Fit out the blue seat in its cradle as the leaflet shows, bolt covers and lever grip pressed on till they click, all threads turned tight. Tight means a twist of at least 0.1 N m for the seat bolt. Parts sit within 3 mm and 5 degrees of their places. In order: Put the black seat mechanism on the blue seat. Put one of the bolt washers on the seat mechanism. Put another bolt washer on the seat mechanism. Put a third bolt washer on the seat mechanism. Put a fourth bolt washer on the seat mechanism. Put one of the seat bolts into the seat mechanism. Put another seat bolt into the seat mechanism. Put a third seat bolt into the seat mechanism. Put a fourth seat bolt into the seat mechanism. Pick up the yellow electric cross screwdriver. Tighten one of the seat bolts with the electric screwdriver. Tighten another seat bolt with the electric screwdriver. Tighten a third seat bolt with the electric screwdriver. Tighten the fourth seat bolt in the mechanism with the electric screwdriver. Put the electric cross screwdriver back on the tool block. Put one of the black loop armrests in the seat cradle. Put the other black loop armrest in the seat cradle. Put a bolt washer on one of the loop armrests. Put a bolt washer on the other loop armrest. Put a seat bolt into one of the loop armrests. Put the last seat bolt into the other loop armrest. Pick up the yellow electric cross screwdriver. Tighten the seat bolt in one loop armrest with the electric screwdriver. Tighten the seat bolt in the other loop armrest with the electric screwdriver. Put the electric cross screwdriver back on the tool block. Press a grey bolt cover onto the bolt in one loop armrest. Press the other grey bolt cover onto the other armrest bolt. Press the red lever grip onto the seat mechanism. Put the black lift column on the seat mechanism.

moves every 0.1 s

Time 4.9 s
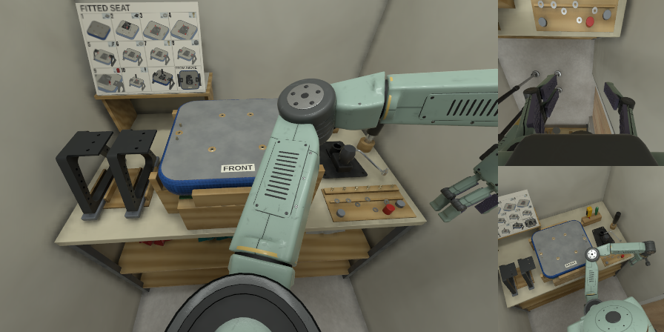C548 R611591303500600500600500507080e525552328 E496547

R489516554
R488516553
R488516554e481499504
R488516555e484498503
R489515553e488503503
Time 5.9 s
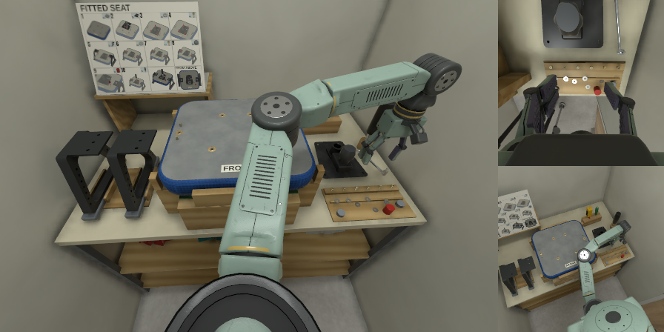C548 R598609361500600499600500506080e514561333 E496547

R489517552
R490517551
R490517549
R492515544
R494511532
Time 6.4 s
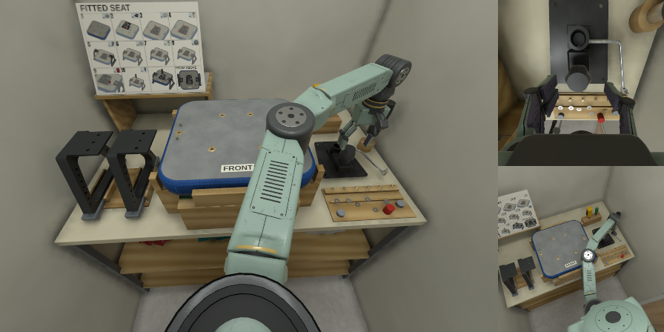C548 R593618386500600499600500506080e522566332 E496547

R497506520
R500503509
hold
hold
hold
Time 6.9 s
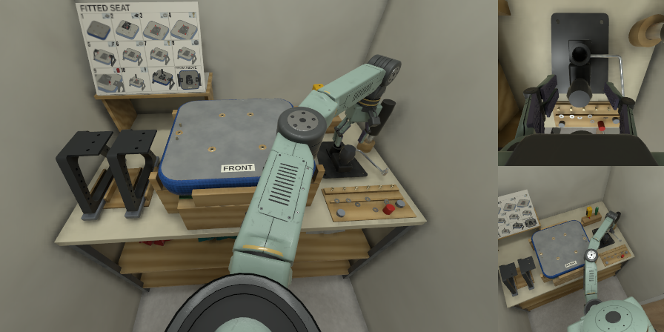C548 R592619392500600500600500506080e526567331 E496547

R500506499
R499513499
R499526499
R499534499
R499537500
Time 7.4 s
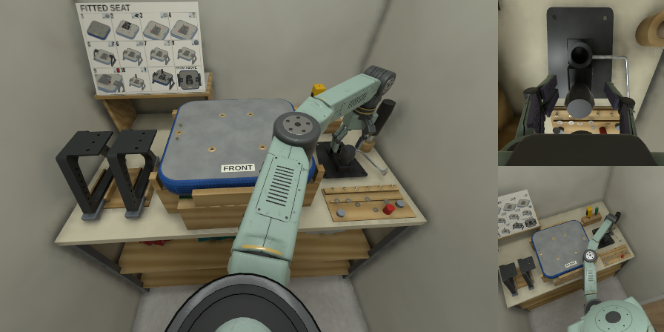C548 R592628391500600500600500506080e524572332 E496547

R500534500
R500525500
R501518500
R500508500
hold
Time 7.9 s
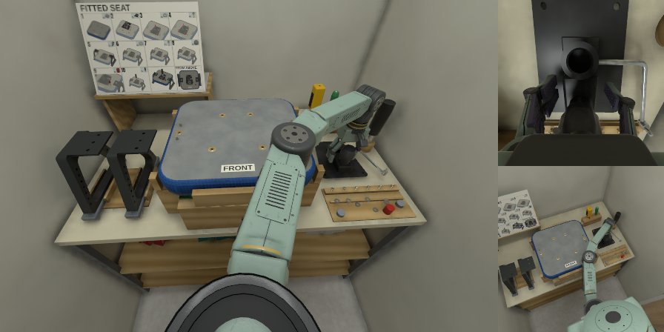C548 R592640391500600500600500506080e523578332 E496547

hold
R500500500
R500500500500500500460
R500500500500500500460
R500500500500500500460
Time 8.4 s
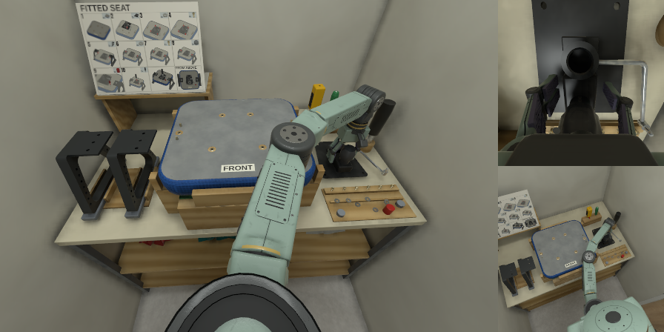C548 R592640391500600500600500506073e523578332 E496547

R500500500500500500460
R500500500500500500460
R500500500500500500460
R501500500500500499490
R501500500500500499490
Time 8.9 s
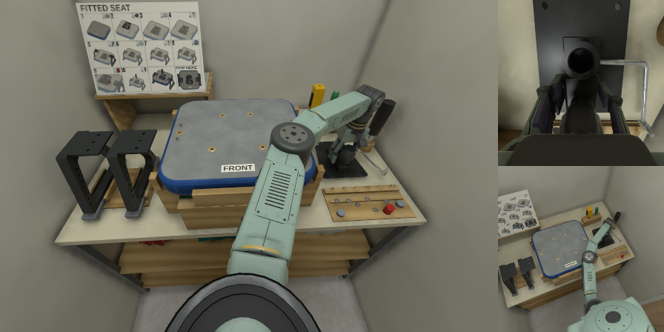C548 R591640391500600500600500506056e523578332 E496547

R501500500500500499490
hold
hold
hold
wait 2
R501493500
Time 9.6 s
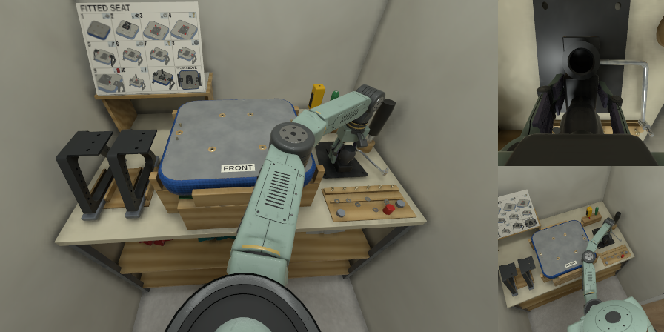C548 R591640391500600500600500506056e523578332 E496547

R501485500
R501469500
R499453500
R497437499
R494434499
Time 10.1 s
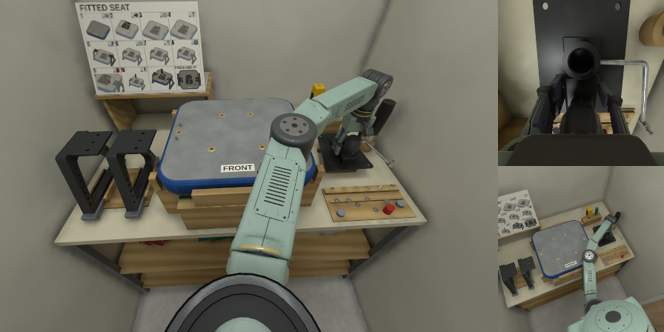C548 R591626391500600500600500506055e523570332 E496547

R489435498500500500500
R484438497
R477439497
R472443496
R465446494
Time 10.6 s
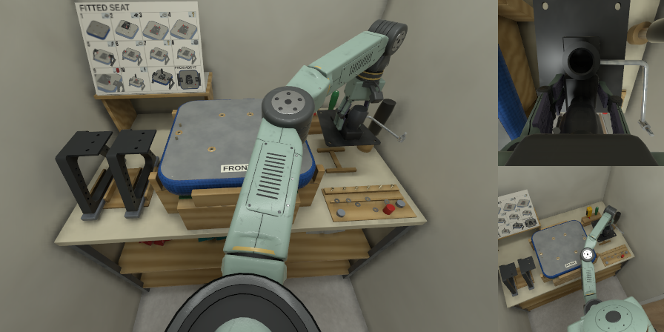C548 R582597390500600500600500506055e517555331 E496547

R459451493
R454458492
R449464492
R446471491
R444476491
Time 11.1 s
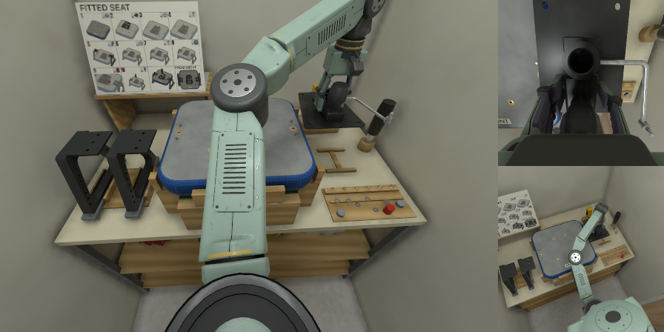C548 R559578386500600500600500505055e494546329 E496547

R442482490
R440487490
R441492491
R440496491
R441499490
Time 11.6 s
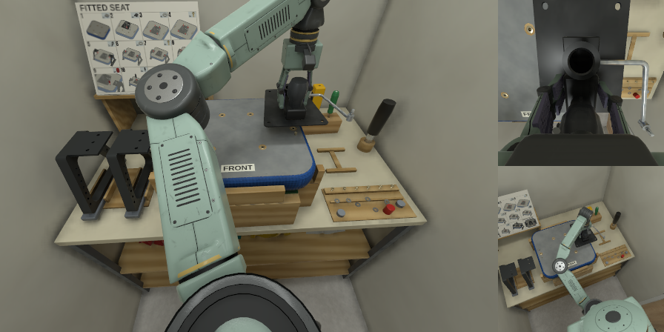C548 R529574382500600500600500505055e467545323 E496547

R442502490
R442506490e456500475
R443509491e459500473
R447512491e464504475
R452515492e468510478
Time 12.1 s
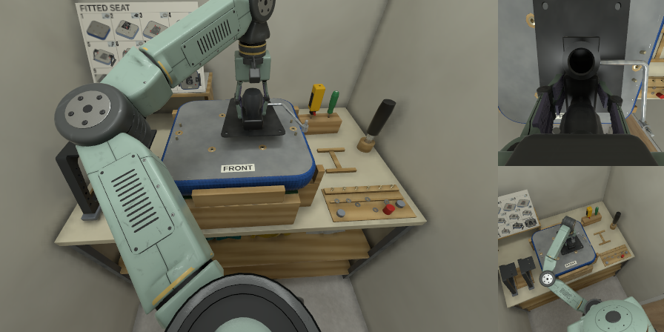C548 R499580377500600500600500505055e445547311 E496547

R469517495500500501500e479511486
R485516497e488510493
R496514498e494507497
R500510499e497505499
R500503499e499503500
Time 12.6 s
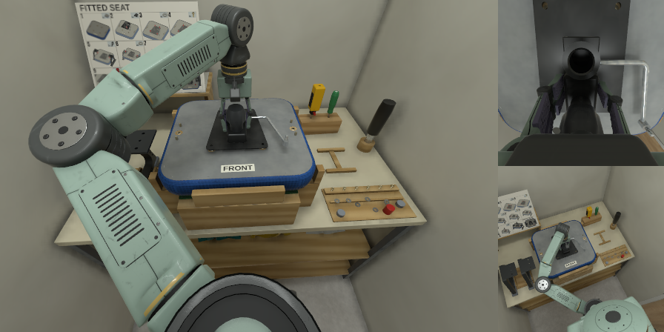C548 R491590376499600500600501505055e438553307 E496547

Re500501500
hold
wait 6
R500495498
R500497498499500499500
R500498498
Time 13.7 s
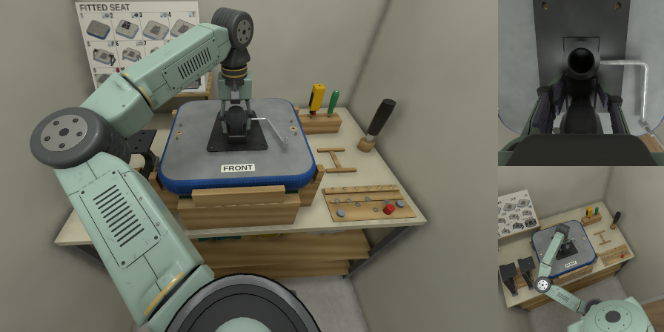C548 R491591375499600500600501505055e437553307 E496547

R500498499
hold
hold
hold
hold
R500500499500500500518
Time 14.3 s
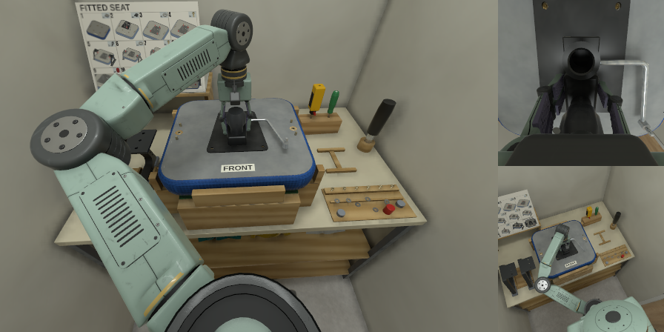C548 R491592375500600500600500506055e437554307 E496547

hold
hold
hold
hold
hold
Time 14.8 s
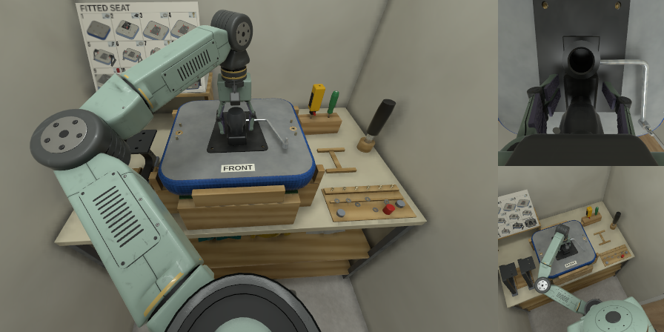C548 R491592375500600500600500506074e437554307 E496547

R500496500
R500490500
R500479500
R500467500
R500458501
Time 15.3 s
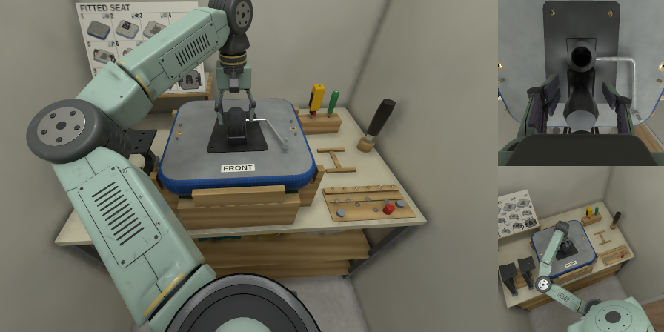C548 R491584375500600500600500506074e439550307 E496547

R500454500
R510458500500496500460
R528469499500489500460
R544482496500483501460
R553495490500480501460e524484509
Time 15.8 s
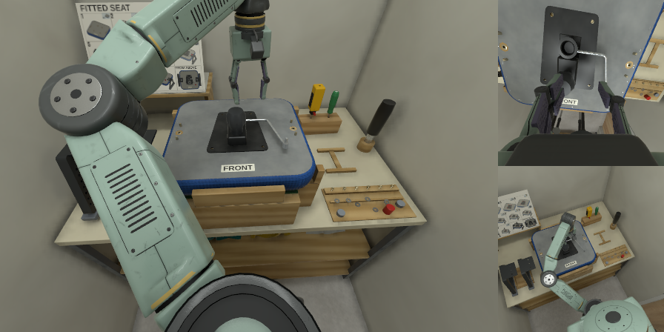C548 R501566375500600500598500519060e449540310 E496547

R555504486500480500463e521488508
R554510484500481499500
R555515483500480499500
R552518483500480500500
R552521482500480500500
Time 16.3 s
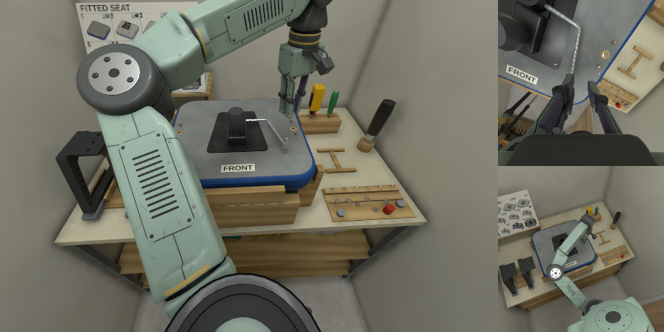C548 R531572366499600500584501555023e460535315 E496547

R551525482500480499500e522509517
R549528482500480499500e521513518
R546531483500480499500e522513517
R544533483500480499500e523518518
R543537482500479499500e524521518
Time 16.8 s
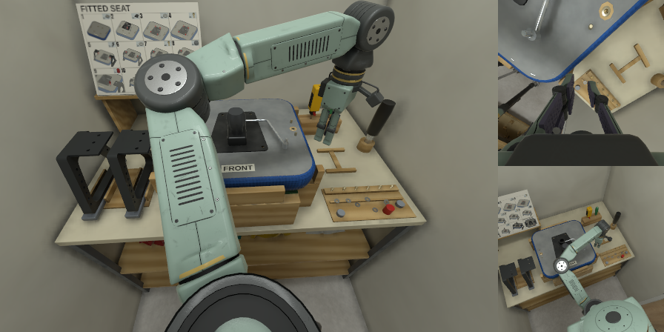C548 R555588357500600500560500580023e471541323 E496547

R539541484500479499500
R536544484500480500500
R531545485500481500500
R527548487500480499500
R522552488500480499500
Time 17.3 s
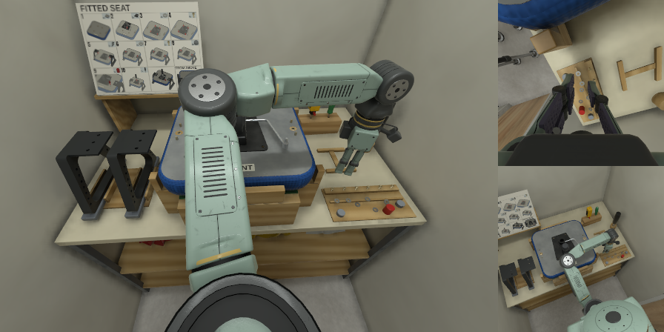C548 R571611349500600499528501596023e483548329 E496547

R517554489500480499500
R513554490500480500500
R507550493500482499500
R504541495501486499500
R501529497501490500500
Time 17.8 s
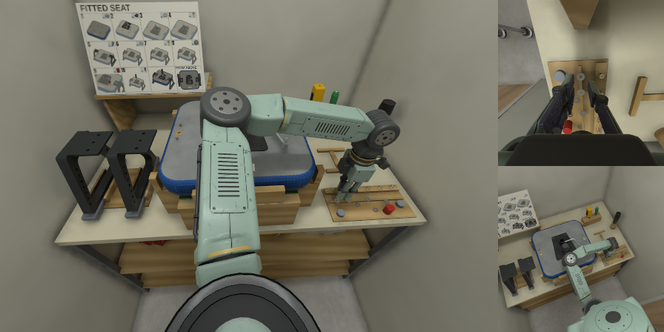C548 R576636345500600500498500600023e488558333 E496547

R500516498500494500500
hold
hold
hold
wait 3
R500501501
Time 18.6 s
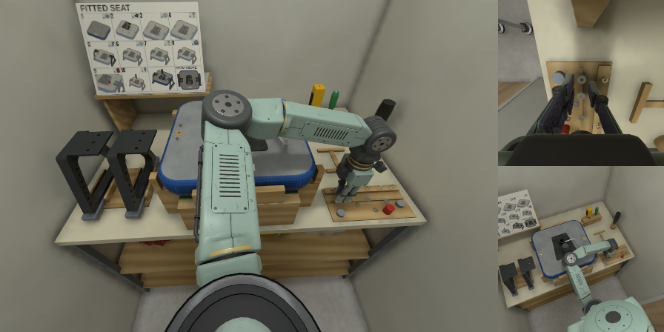C548 R576638345500600499495501600023e488560333 E496547

hold
hold
hold
R500506500
R499513500
R499516500501500500500
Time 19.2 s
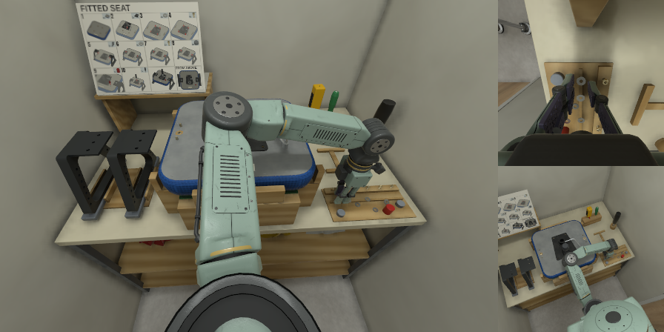C548 R576640345500600499495501600023e489561334 E496547

R499514500
R500508500
hold
hold
R500500500500500500492
